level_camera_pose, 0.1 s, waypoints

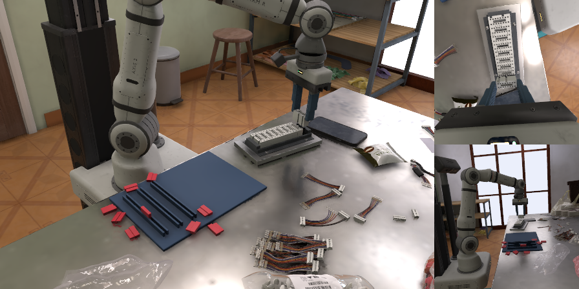R 216 440 875, 0 100 0, -47 0 88, 43. Camera 1271, 1 52 85, 100 -1 0
R554610469500600500453500588043

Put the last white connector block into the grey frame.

R554611469500600500453500588034
